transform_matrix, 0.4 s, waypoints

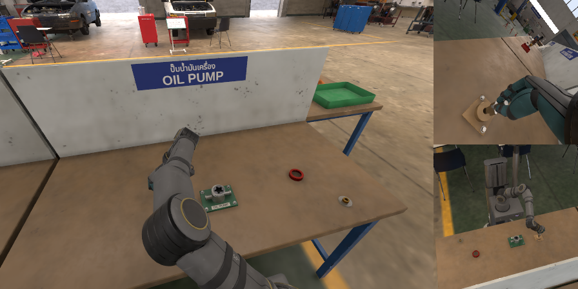R 486 212 890, 0 0 -100, -4 100 0, 4, tips 13 31 104, 21 45 105, 6 50 105. Base. Camera 23 138 1434, 76 -20 -62, -25 -97 0
matrix: -0.999 -0.038 0.002 0.486 -0.038 0.999 0.001 0.212 -0.002 0.001 -1.000 0.890; gripper: 0.004; thumb: 0.013 0.031 0.104; index: 0.021 0.045 0.105; middle: 0.006 0.050 0.105
base: 0.000 0.000 0.000

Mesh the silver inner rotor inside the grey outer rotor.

matrix: -0.980 0.201 0.004 0.477 0.201 0.980 -0.001 0.126 -0.005 0.000 -1.000 0.925; gripper: 0.000; thumb: 0.013 0.037 0.102; index: 0.020 0.043 0.104; middle: 0.005 0.046 0.104
